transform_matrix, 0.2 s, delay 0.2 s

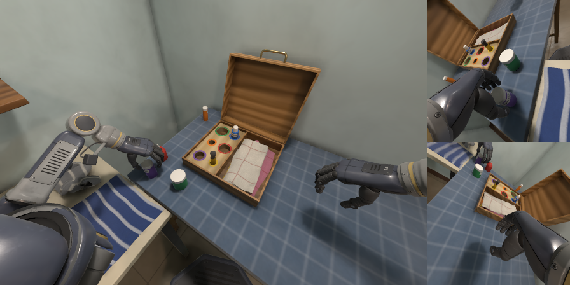R 337 -246 163, 0 0 -100, 57 82 0, 41, tips 15 19 124, 21 75 125, 4 75 125, -13 75 122, -27 78 109. L 390 322 62, 0 0 -100, -41 91 0, 58, tips 15 -10 125, 21 -83 126, 4 -84 125, -13 -84 121, -27 -86 110. Base. Head 11 46. Camera 111 16 532, 68 14 -72, 20 -98 0
right matrix: -0.819 0.574 -0.005 0.337 0.574 0.819 0.000 -0.246 0.004 -0.003 -1.000 0.163; gripper: 0.041; thumb: 0.015 0.019 0.124; index: 0.021 0.075 0.125; middle: 0.004 0.075 0.125; ring: -0.013 0.075 0.122; little: -0.027 0.078 0.109
left matrix: -0.912 -0.410 0.001 0.390 -0.410 0.912 0.000 0.322 -0.001 0.000 -1.000 0.062; gripper: 0.058; thumb: 0.015 -0.010 0.125; index: 0.021 -0.083 0.126; middle: 0.004 -0.084 0.125; ring: -0.013 -0.084 0.121; little: -0.027 -0.086 0.110
base: 0.000 0.000 0.000
head: 0.199 0.800

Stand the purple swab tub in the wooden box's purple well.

left matrix: -0.912 -0.411 0.002 0.390 -0.411 0.912 0.000 0.322 -0.002 0.000 -1.000 0.061; gripper: 0.049; thumb: 0.015 -0.015 0.125; index: 0.021 -0.078 0.126; middle: 0.004 -0.079 0.125; ring: -0.013 -0.079 0.121; little: -0.027 -0.083 0.110
base: 0.000 0.000 0.001
